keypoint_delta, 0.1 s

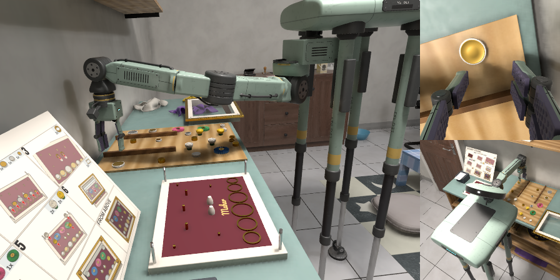R -342 310 834, -3 100 0, -98 -3 19, 52. Base. Camera 383, -2 35 94, 100 5 0

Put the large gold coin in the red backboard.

R504499493500500489506502511 B500500500
